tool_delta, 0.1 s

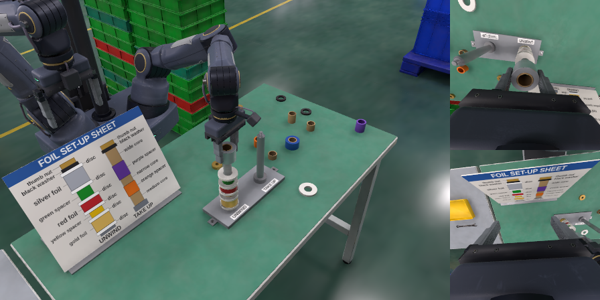R -371 485 749, 0 100 0, 68 0 73, 110. L -24 673 801, 0 100 0, -65 0 -76, 51. Base. Camera 1699, -3 64 77, 100 4 0

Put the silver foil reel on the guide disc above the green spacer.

R500500500500500500500 L499500531500500500490 B500500500
